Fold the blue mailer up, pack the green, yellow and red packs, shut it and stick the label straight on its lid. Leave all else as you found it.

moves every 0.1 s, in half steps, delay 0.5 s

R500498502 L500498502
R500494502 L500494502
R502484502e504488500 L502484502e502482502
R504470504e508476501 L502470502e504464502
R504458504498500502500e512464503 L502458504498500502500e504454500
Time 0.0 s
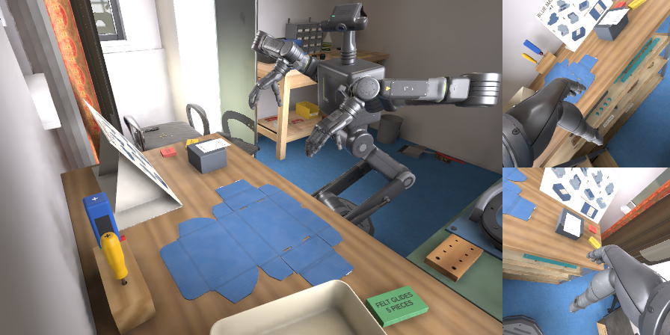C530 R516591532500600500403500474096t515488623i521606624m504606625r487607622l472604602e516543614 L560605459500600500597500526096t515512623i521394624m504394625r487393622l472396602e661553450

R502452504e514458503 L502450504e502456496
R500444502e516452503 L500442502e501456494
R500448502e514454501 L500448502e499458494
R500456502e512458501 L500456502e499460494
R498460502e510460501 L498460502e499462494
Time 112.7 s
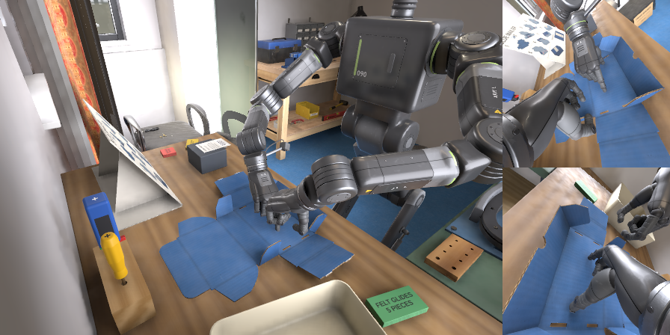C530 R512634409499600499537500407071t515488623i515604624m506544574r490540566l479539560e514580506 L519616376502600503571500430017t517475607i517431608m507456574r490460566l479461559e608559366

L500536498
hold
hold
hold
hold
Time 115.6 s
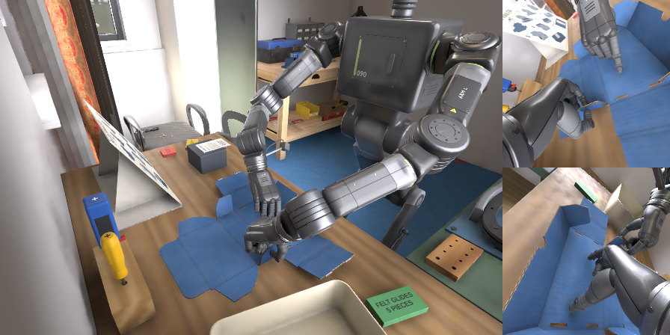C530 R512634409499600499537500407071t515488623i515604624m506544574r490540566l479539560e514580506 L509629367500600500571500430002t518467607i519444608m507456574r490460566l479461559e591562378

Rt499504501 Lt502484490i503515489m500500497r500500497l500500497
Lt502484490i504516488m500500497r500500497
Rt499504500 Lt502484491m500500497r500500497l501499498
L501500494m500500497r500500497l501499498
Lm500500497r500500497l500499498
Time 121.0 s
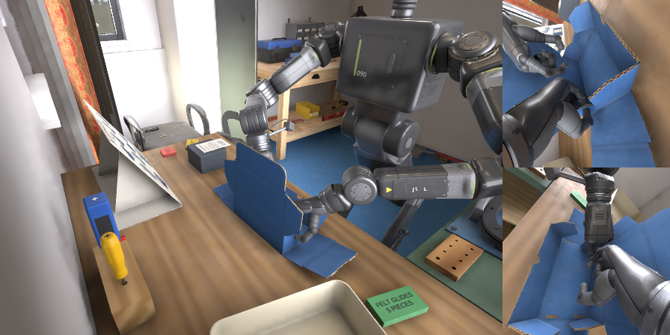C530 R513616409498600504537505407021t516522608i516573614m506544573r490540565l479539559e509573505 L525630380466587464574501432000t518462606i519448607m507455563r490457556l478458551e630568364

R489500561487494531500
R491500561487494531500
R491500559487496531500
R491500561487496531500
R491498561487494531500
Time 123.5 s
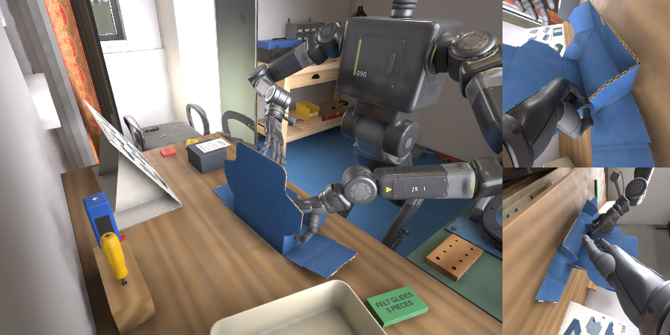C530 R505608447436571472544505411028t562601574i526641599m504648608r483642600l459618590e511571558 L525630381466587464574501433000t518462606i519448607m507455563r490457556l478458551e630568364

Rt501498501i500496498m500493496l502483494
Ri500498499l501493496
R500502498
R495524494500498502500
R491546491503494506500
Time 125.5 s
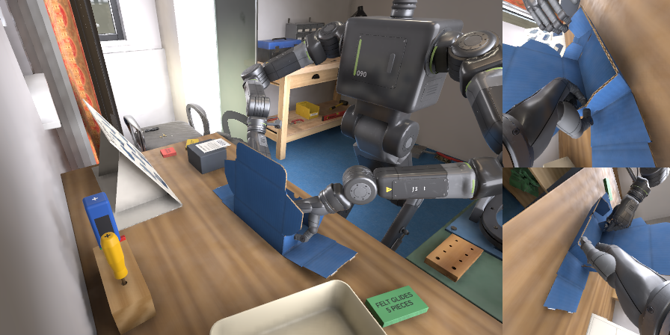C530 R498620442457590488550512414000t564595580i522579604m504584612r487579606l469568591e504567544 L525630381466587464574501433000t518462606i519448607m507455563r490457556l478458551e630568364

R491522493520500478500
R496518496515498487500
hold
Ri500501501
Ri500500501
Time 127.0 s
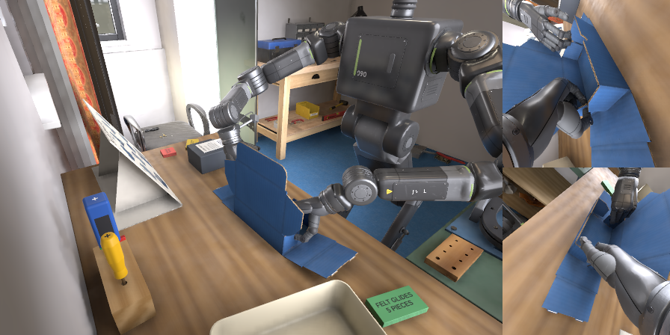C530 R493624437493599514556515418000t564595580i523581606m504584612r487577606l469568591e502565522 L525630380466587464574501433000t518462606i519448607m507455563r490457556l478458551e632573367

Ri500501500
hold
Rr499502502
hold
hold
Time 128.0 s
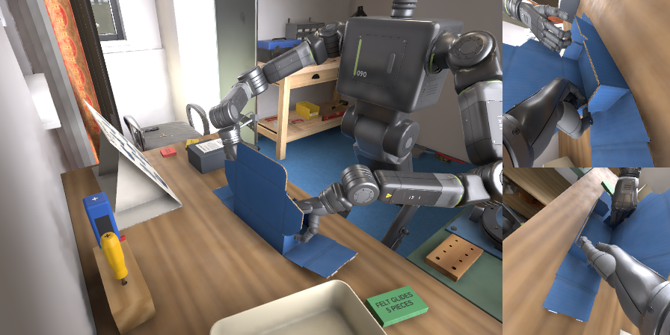C530 R494624437493599513556515418000t564595580i523581605m504584612r487578606l469568591e502565522 L525630380466587464574501433000t518462606i519448607m507455563r490457556l478458551e634586377

L500436496t500503500i499497500
L515428487512496501500t500508501i499490500m500502503r500502503l500502502
Ri500500501 L534438477524492502500t499513501i498485500m500502507r500503504l500501503
L547456468532490501500m500502507r500502506l501502506
L551468465534490501500t499504499i499493500m499500506
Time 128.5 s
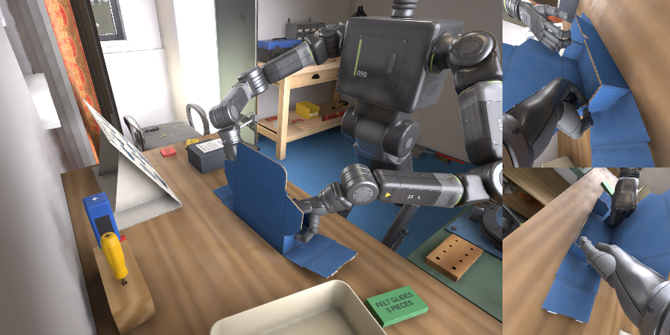C530 R494624437493599513556514418000t564595580i523580604m504584612r487577606l469568591e502565522 L525630380467587464574500433000t518463606i519447608m507455563r490457556l478458551e633586377

Ri500501501 L553474465534488503500m499499505l500500503
Rr498503502 L553474465534488503500r500500502l500500502
L553474463536488501500r500500502
Ri500501501 L551476463536490501500r500500502
L551478465536490501500r500500502l500500501
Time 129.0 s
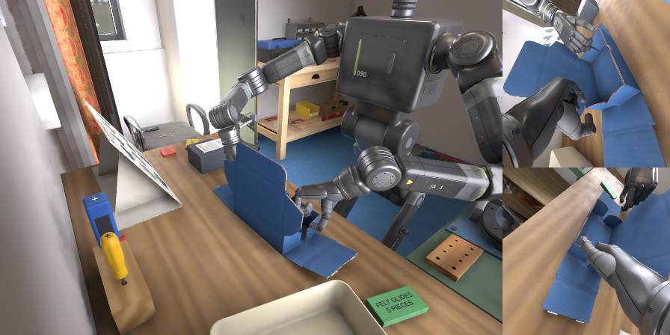C530 R493624437493599512556514418000t564595580i523580604m504584612r487578606l469568591e502566522 L530616378468591473577508436014t517474607i517434608m507457568r490460559l478460554e640580372

L549478468534490501500
L528486479520494502500
L507496493508498501500
Rr499503502
L496500500500500498500
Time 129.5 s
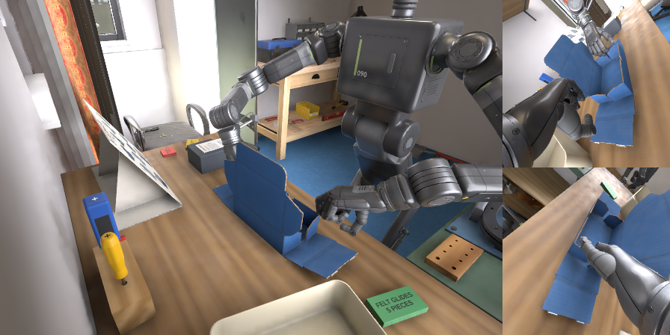C530 R494624437493599512556514418000t564595580i523580605m504584612r487578606l469568591e502566522 L546608369467594502583530452018t517476606i517430608m506456574r490460565l479461559e655574369

hold
Ri501500500
Lt501502504i499497506
Lt501511514i498486515
Ri500500501 Lt501524517i498473515
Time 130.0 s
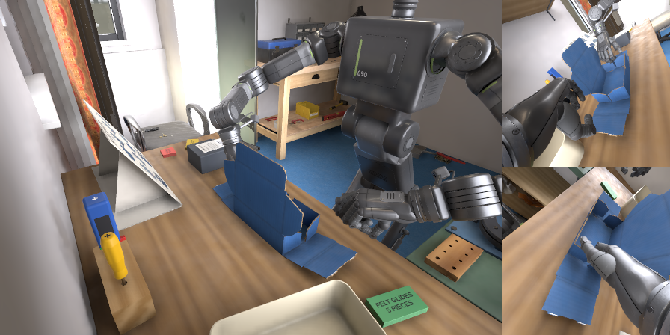C530 R494624437493599512556514418000t564595580i523581605m504584612r487578606l469568591e502566522 L553605365465592516584538462018t517476606i517430608m506456574r490460566l478461560e661573370

Lt499529511i500471507
Lt499524503i501483501
Lt498512499i501493499
Ri500500501 Lt498505499
Rr498502501
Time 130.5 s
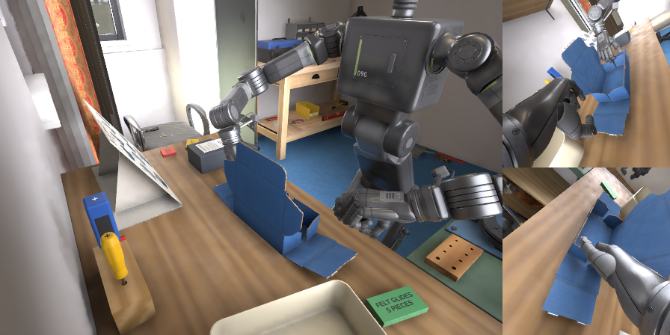C530 R494624437493599512556514418000t564595580i523581605m504584612r487578606l469568591e502566522 L553605365466593515584538462021t517478609i516427613m506456574r490460566l478461560e661572370

hold
hold
hold
hold
Ri501500500
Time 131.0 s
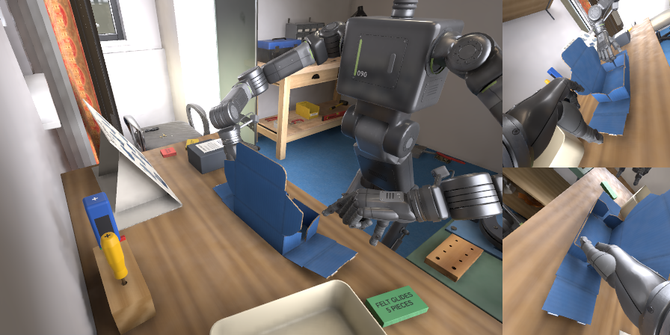C530 R494624437493599512556514418000t564595580i523580605m504584612r487578606l469568591e502566522 L553605365466593515584538462070t516511623i515395624m506456574r490460566l478461560e661572370

hold
Rr499500502
hold
hold
Rr499499501
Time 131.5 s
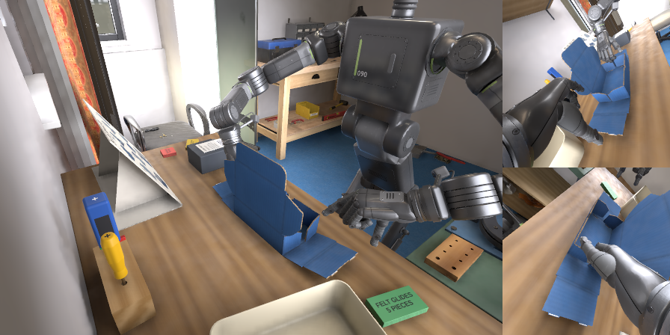C530 R494624437493599512556514418000t564595580i522580605m504584612r487579606l469568591e502566522 L553605365466593515584538462072t515512623i515394624m506456574r490460566l478461560e661572370

Ri501501501
hold
hold
R497522508
hold
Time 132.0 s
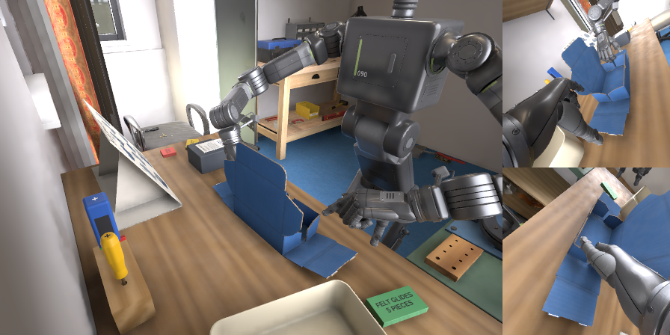C530 R494624437493599512556514418000t564595580i523580604m504584612r487579606l469568591e502566522 L553605365466593515584538462072t515512623i515394624m506456574r490460566l478461560e661572370

hold
Ri500501502
hold
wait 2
Ri501500500
hold
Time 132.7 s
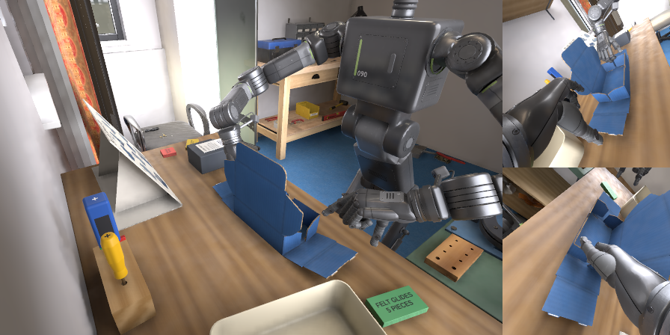C530 R494624437493599512556514418000t564595580i523580605m504584612r487578606l469568591e502566522 L553605365466593515584538462072t515512623i515394624m506456574r490460566l478461560e661572370

hold
hold
hold
Ri501500501r498500500
hold
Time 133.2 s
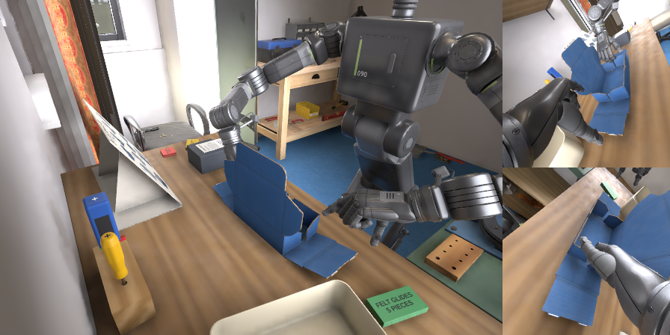C530 R494624437493599512556514418000t564595580i523581605m504584612r487578606l469568591e502566522 L553605365466593515584538462072t515512623i515394624m506456574r490460566l478461560e661572370

hold
hold
Rr498501502
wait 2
L507514491500498500500t500491502i500511502
L519528482500494498500t500486502i500516502
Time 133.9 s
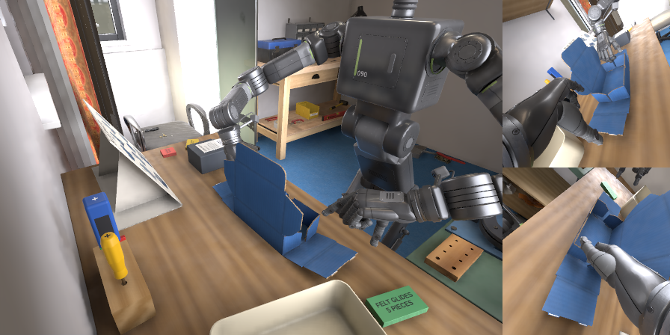C530 R494624437493599512556514418000t564595580i523580605m504584612r487577605l469568591e502566522 L553605365466593515584538462072t515512623i515394624m506456574r490460566l478461560e661572370

Rr499502502 L524536478500494498500t500485501i500516501
L522534478500494498500t500490500i500512500
L522534480500494498500t500492499i500512500
L522532478500494498500t500490500i500512500
L522532480500496500500t500489500i500511500
Ri500499500 L520532480498496500500t500489500i500505500
L515534485498496498500t500500499i500501500
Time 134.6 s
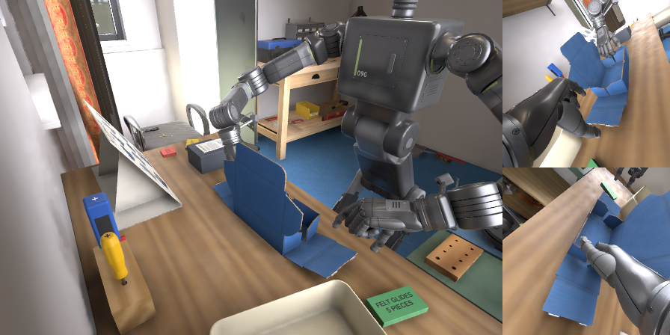C530 R494624437493599512556514418000t564595580i523580605m504584612r487577606l469568591e502566522 L556609362466593514586537464051t515499625i515410625m506456574r490460566l478461560e663573371

L507534491500496496500t501491498i501513497m500500499r500500499l501500499
Ri500501501 L502532498499498494500t500499500i499502500m501500500r500500501l501500500
L496530500497500494500t500496501m500500501
Rr499500501 L494528503497500494500t501489498i501508498m500500499r500500499l500500499
L494528503497500494500t500499500i500498500m500500501r500500499l500501500
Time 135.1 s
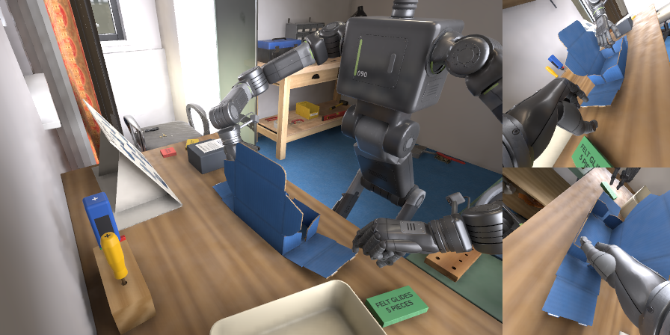C530 R494624437493599512556514418000t564595580i523580605m504584612r487578606l469568591e502566522 L563618356465593512587537468027t515483625i516427626m506456574r490460566l478461560e667574374

L496528502r499500500
L494528505498500496500t499505501m500500501r500500501l500500501
L487514513500500498500
L480496522502500502500
L480480524503500506500
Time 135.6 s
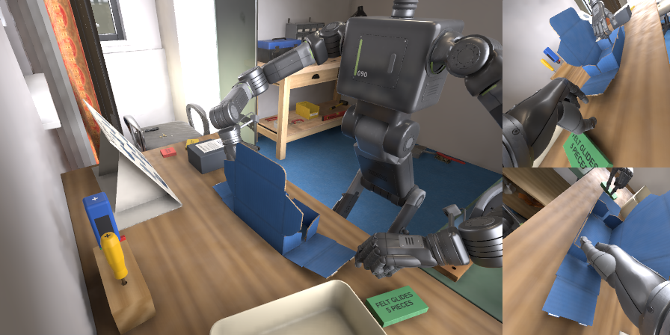C530 R494624437493599512556514418000t564595580i523580605m504584612r487579606l469568591e502566522 L564627355469594511589533469017t516476624i515432625m506456574r490460566l479461559e666577375

Ri500501500 L480464522503502510500
L474458526508510517500
L465460531510516523500i500496501
L457466536508520517500i500495501
Ri501501501r499500501 L451470538503524508500i500494501
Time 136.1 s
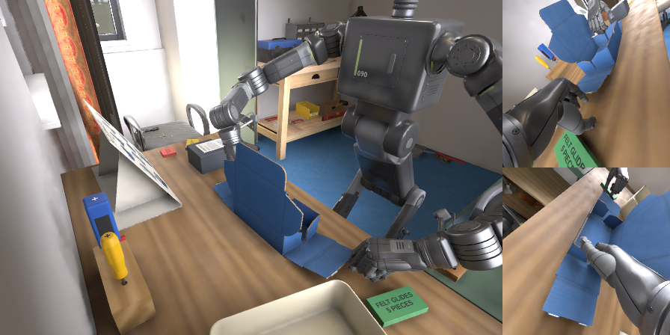C530 R494624437493599512556514418000t564595580i523580605m504584612r487578606l469568591e502566522 L563632357471595510590531469021t515478624i515428625m506456575r490460566l479461560e664579376

L447472537500524502500i500494501
L445472537500524500500
L449474535500524498500
Ri501500502 L449478537500524500500
Rr498501501 L449484539500524500500e437498492
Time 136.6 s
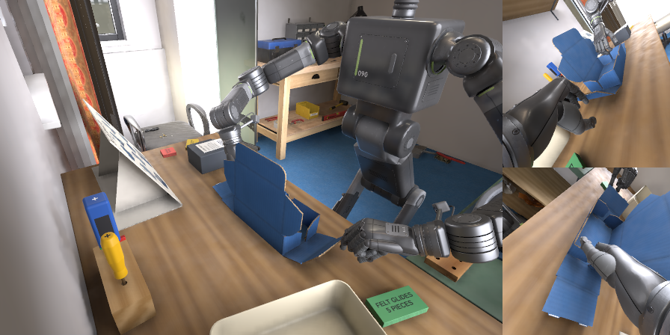C530 R494624437493599513556514418000t564595580i523581604m504584612r487578606l469568591e502566522 L556621364458589519581546464019t515478624i515431625m506457574r490460566l479461560e661582377

L447492541500522500500i500499499
Ri501500501 L448500543500520498500i499499499
L452512542498518496500
L467526531489512489500i499498500
Ri501500501 L478538522480508482500
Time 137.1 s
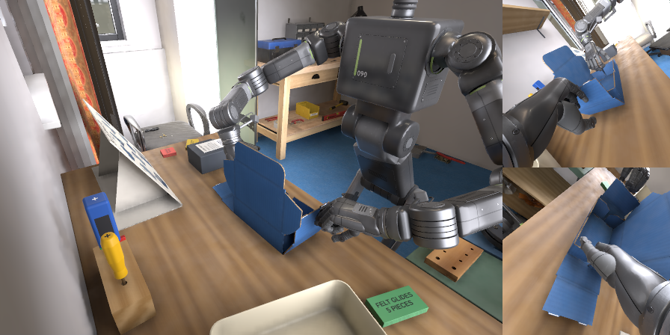C530 R494624437493599513556514418000t564595580i523581605m504584612r487577606l469568591e502566522 L543614374462588528570547447022t515478624i515427626m506457574r490460566l479461560e646583375

L487534515476504478500i500497501
L491524511474502476500
L491518509469500473500i500499501
Ri501500501r498502501 L491516507469500473500
L491516507470500475500i500501500
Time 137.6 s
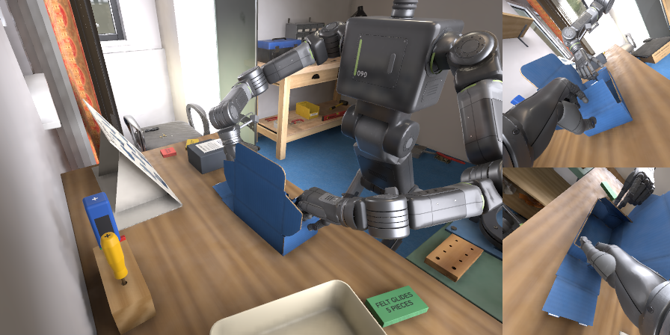C530 R494624437493599513556514418000t564595580i523581605m504584612r487578606l469568591e502566522 L532615383469589533562545435020t515478624i515429624m506457574r490460566l479461560e630584375

L493516507472500474500
L495516507471500472500i500501500
L494514505471500472500i500501500
Ri501500500 L494514503470500475500
Rr498500502 L496512502472500476500i500501500
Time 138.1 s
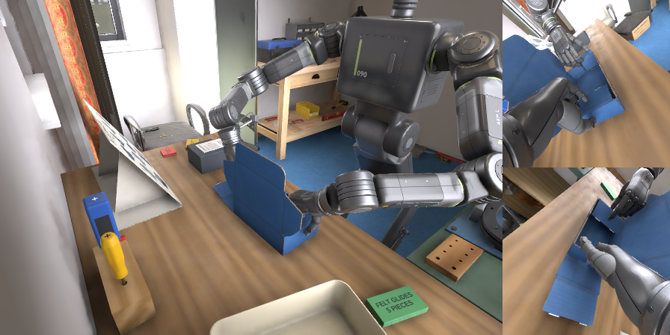C530 R494624437493599513556514418000t564595580i523580605m504584612r487578606l469568591e502566522 L530623386493599508566511426022t515478624i515426626m506457574r490460566l479461560e622579373

L498508500483500485500i500501500
L500504498493500495500
L500502498
hold
L500500498500500498500t500498500
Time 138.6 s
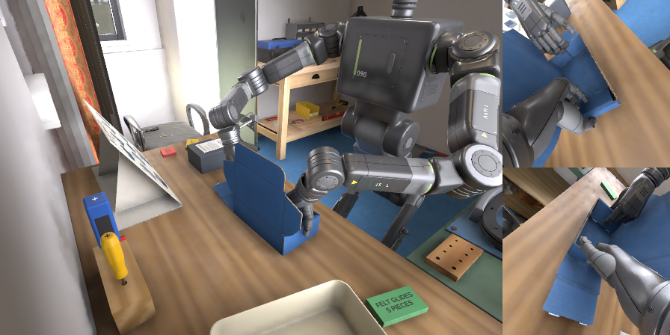C530 R494624437493599512556514418000t564595580i523580605m504584612r487579606l469568591e502566522 L529626387516597482565476428021t515478624i515427625m506457574r490460566l479461560e611575374

L500502498493500495500t500496500
Rr497501501 L500502498489500491500t500496500
L500502496487500487500t500501500
Ri502501501 L500502496487502485500t500494499i501508499m500500499r500500499l500500499
L499502494485502487500m500500498r500500498l500500498
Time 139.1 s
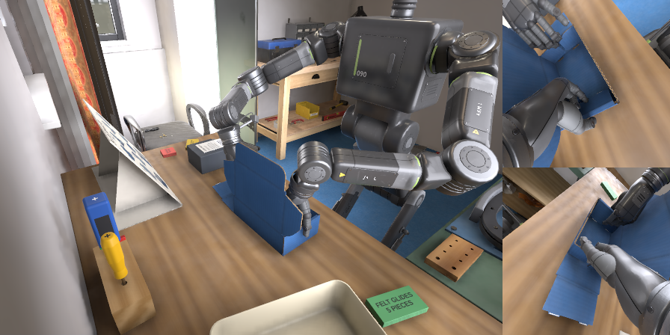C530 R494624437493599512556514418000t564595580i523580605m504584612r487578606l469568591e502566522 L529627387523594474563466430021t515478624i515428625m506457574r490460566l479461560e607574375

L501502494485500489500t500494499m500500498
Rr498502502 L502500496491500493500t500495499i500507499m500500498r500500498
L502500496
Ll501499499
Ri501500501
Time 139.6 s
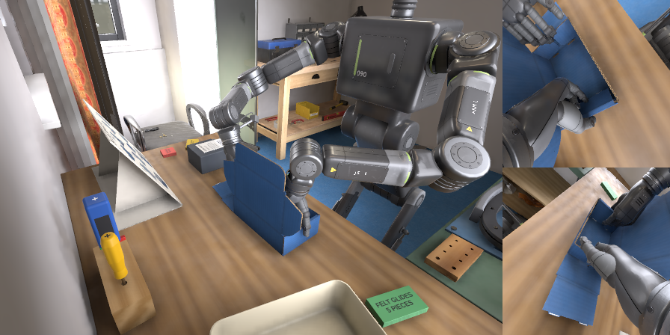C530 R494624437493599512556514418000t564595580i523580605m504584612r487577606l469568591e502566522 L530627386530589466559455433018t515476624i515428625m506457574r490460566l479461560e603572376

Rr498502502
hold
hold
Rr498502502
Ri501500500
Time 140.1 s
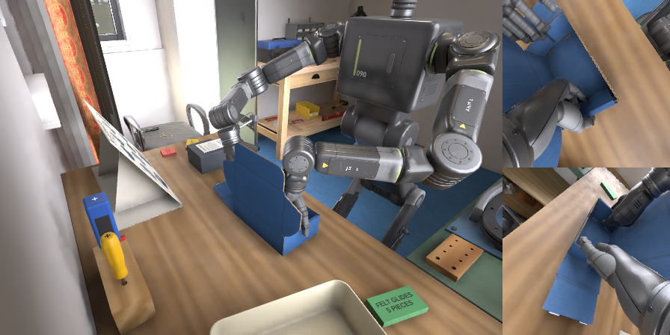C530 R493624437493599512556514418000t564595580i523581605m504584612r487578606l469568591e502566522 L530627385534585460556448436015t515473624i515429625m506457571r490460563l479461558e600571377

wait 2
L502498496
L503496494
L505496492
L503496494
Ri500500501r498501501 L500500498t500498500i501509498
L498504500
hold
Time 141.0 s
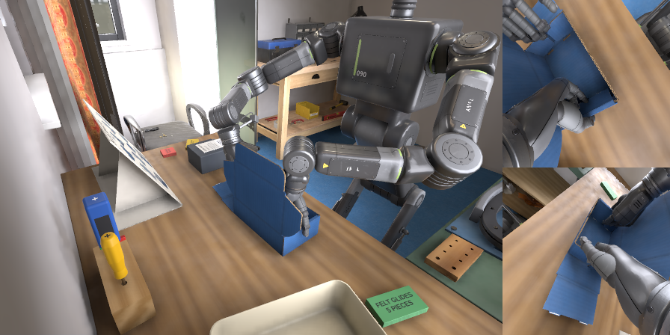C530 R493624437493599512556514418000t564595580i523580605m504584612r487578606l469568591e502566522 L530627385534585461556448436015t515473624i515429625m506457571r490460563l479460557e600571377

Ri501501501 Lt501496499
L500500500
hold
hold
Rr499501501 L500506500t500494499m500500499
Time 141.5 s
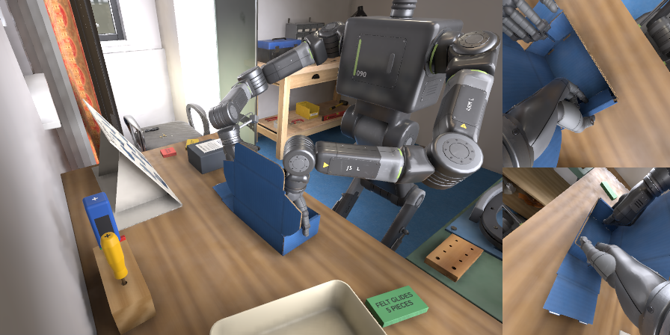C530 R493624437493599512556514418000t564595580i523580605m504584612r487578606l469568591e502566522 L530627385535585460556447436015t515473624i515430625m506457571r490460563l479460557e600571377

Ri501500501 L498512500t500497500i500504500
L498516502t500501500i500499500m500500501
L498518502m500500501
Rr499501500 L500516500t500499499i500496500
Lt501498499i500497500
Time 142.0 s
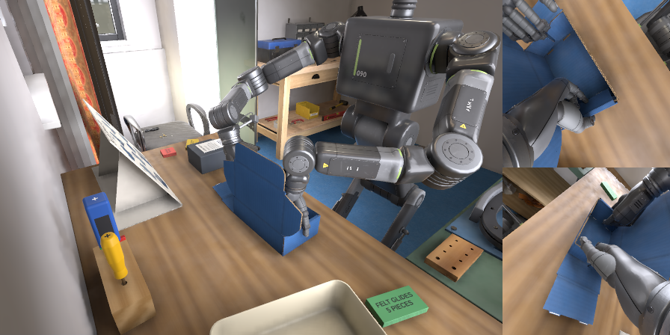C530 R493624437493599512556514418000t564595580i523581605m504584612r487578606l469568591e502566522 L530627385535585460556447436015t515473624i515430625m506457571r490460563l479460557e600571377

Li500497500
Lt501496500
Rr498500501 L498504500t501493500i501506500m500500502r500500502l500501502
Lt502476494i503524494m499500500r500499500l500501500
Rr498500502 Lt504460485i506538484m500500497r500499498l500500498
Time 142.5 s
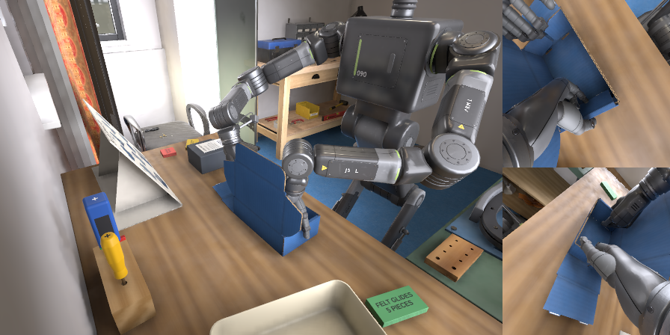C530 R493624437493599512556514418000t564595580i523580605m504584612r487578606l469568591e502566522 L530629385535585460556447436022t514480624i515429625m507457572r490460563l479460557e600572377

Lt505457481i507542479r500500497
Lt504460481i505527486m500500497r500500497l501499498
Li504523488m500500497r500500497l501499498
Lt504464483m500500497l500499498
Rr499501501 L497506506502500502500i504524487m500500497r500500497l500500498
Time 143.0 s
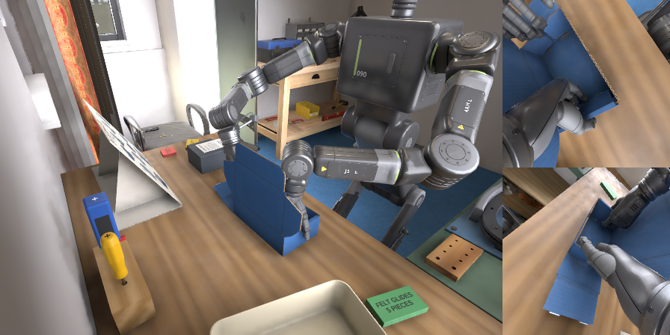C530 R493624437494599513556514418000t564595580i523580605m504584612r487578605l469568591e502566522 L530630385535585460556447436019t515477624i515429625m506457572r490460564l479461558e600572378

L498504504508500505500
L500502502510500505500m500499497r500499498l500499498
L500502502509500507500t505465482
L502502502511500509500
L502502500511500509500i504525486m500499499r499499499l500499499e519500490
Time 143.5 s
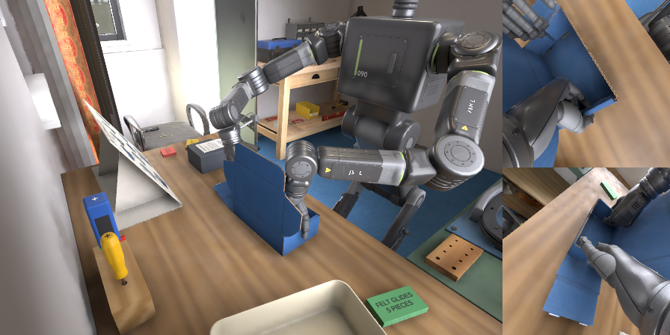C530 R494624437493599513556514418000t564595580i523580605m504584612r487578606l469568591e502566522 L530629384533586462557450435002t516468622i518445621m506457567r490459560l479459554e601572377

Lt505463480i505530483
hold
hold
hold
hold
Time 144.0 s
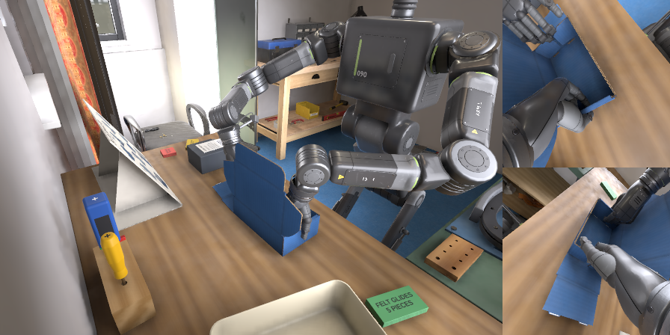C530 R494624437493599512556514418000t564595580i523580605m504584612r487578606l469568591e502566522 L530629384524593472561463430000t516464621i518445621m506456563r491458557l478459552e607574375

L500504500511500509500
L502502498524500520500
Rr499501502 L504502496528500524500t506463479i506530482r500499499
L504504496526500522500
L502504498517500515500
L500506498
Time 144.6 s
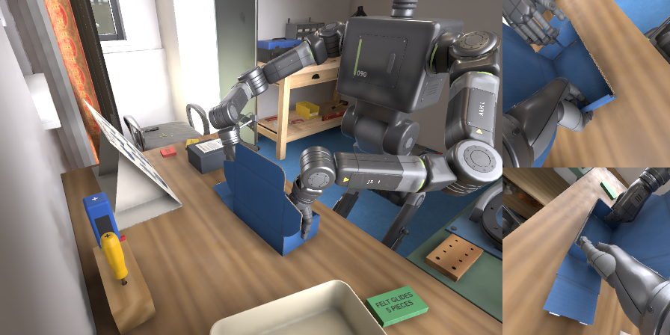C530 R493624437493599512556514418000t564595580i523580605m504584612r487578606l469568591e502565522 L531629384522594474562466429000t515464621i517445622m506455562r490458556l478458551e609573373

Rr499501501
hold
L500508498504500502500t506466482i506527483
Rr499500500 L502512496513500511500t505472488i504521489
L503516494522500518500t505477491i503516492
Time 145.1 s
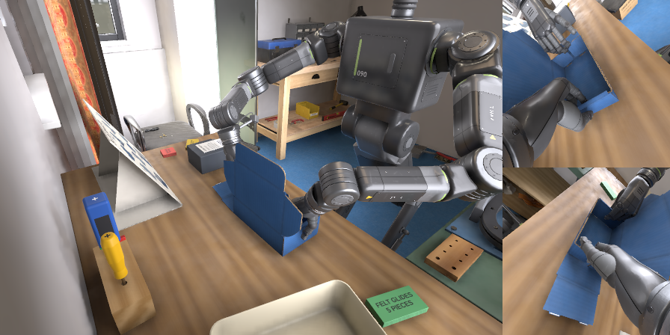C530 R494624437493599512556514418000t564595580i523580605m504584612r487578606l469568591e502565522 L531628384506600493566491425000t515463621i517446623m506453562r490457556l478458551e617577372

L505526493522498516500t504480493i502512495
L505534493515498509500t501483494
L504536496t501484495i502509496
L504538496504498500500t501485495i502508496
Lt501486496i501507497
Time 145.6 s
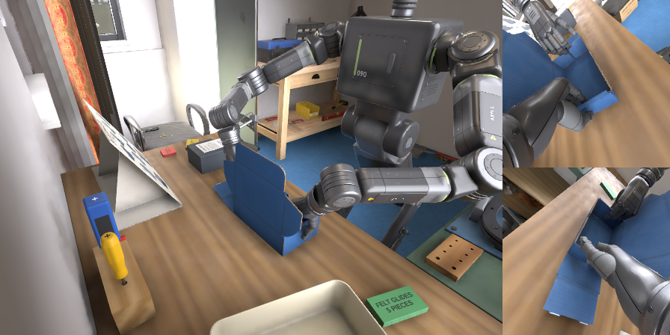C530 R493624437493599512556514418000t564595580i523580605m504584612r487579606l469568591e502565522 L531628384503600496565495424000t516464622i517446623m506453562r490457556l478458551e618577373

Rr499499501 L505536493t501486496i500505498
Lt501488497i500503499
Lt500491498i500500499
Ri502500501 Lt500493498i500498500
Lt500494499i499496501
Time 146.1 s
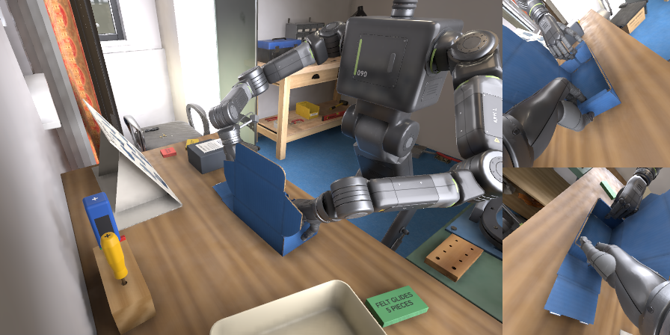C530 R494624437494599513555514418000t564595580i523580605m504584612r487579606l469568591e502565521 L530628384493600505565508425001t516467623i518447622m506453562r490457556l478458551e621579373

Rr499498500 Lt500495499i499496502m500502502
Lt500495499i499496501m500502503r500500501l500501501
Ri502500500 Lt500495499m500502504r500501502
Rr499498501 Li500498500r500501502l501501502
Lt500496499i500499501m500502505r500501502
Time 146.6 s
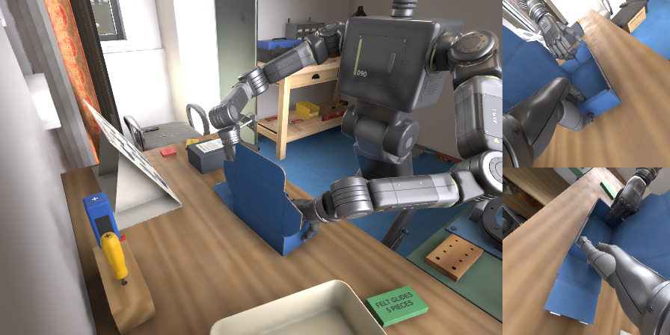C530 R494624437493599513555514418000t564595580i523580605m504584612r487579606l469568591e502565521 L530628384493600505565508425004t516469624i517447622m506453561r490457556l478458551e621579373

Li500499501
Lm500502506r500500501l500501501
Ri501501501 Lr500500501
Ll500500501
Ri501501502 Lr500500501
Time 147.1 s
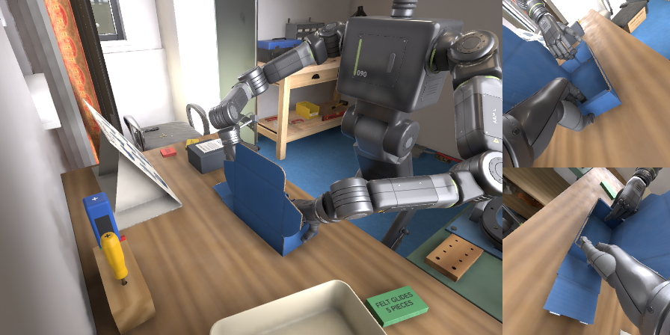C530 R494624437493599513555514418000t564595580i523580605m504584612r487578605l469568591e502565521 L530629384493600505565508425007t515470624i516442624m507454561r490458557l478459552e621580374

Rr500498501 Lm500502506
hold
hold
hold
Ll501500501
Lm500502507
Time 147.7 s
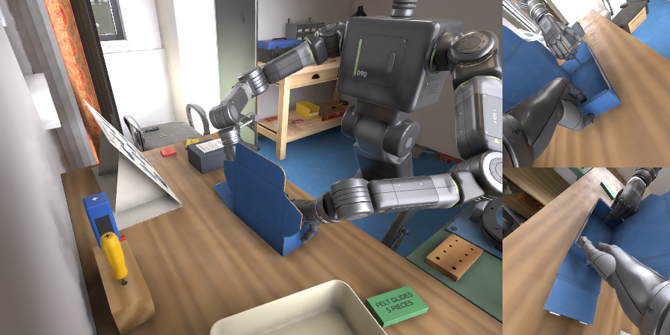C530 R494624437493599513556514418000t564595580i523580605m504584612r487578606l469568591e502565522 L530629384493600505565509425007t515470624i516440625m507454561r490458560l478459554e622580374

Ri501501501
hold
Ri500501500
R501504506 L506524495t500497500i500499500m500502505r500501501
R500476502 L500510498t500501500i499496500m499501506r500500502l500500502
R498446500504502500500i501500500e486470505 L498502498t500504501i499492501m499501508r500500503l501502503
R496428502494508499500i500499500r500501499e484468524 Lt500505500i499492501m499501511r500499503
R493440513486512495500r500502499 L500490500m500501510r500500502l500501503
R490460521479516492500 L502464502m500500510r500500502
